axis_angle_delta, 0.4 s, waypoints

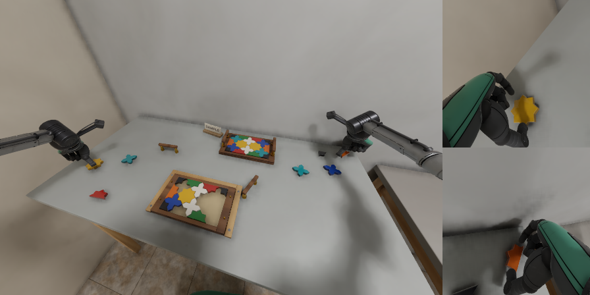R 681 -472 11, 0 0 -100, 57 -82 0, 34, tips 15 13 109, 15 80 110, 7 44 74, -10 40 66, -21 39 60. L 519 601 26, 0 0 -100, -51 -86 0, 37, tips 15 -11 113, 15 -83 114, 6 -43 74, -10 -40 66, -22 -39 60. Base. Head 6 33. Camera 152 9 466, 75 9 -66, 10 -99 -2

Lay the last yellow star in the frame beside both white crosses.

right position: -0.1 -0.1 -0.9; rotation: -0.67 -0.64 0.39 0.4; gripper: 2.6; thumb: 0.1 0.5 -0.3; index: 0.1 -0.5 -0.3; middle: 0.0 0.0 0.0; little: 0.0 0.0 -0.1
left position: 0.0 0.0 0.0; rotation: 0.25 0.10 -0.96 0.6; gripper: 3.7; thumb: 0.0 0.0 0.0; middle: 0.0 0.0 0.0; ring: 0.0 0.0 0.0; little: 0.0 0.0 0.0
base: 0.0 0.0 0.0
head: -0.1 0.0
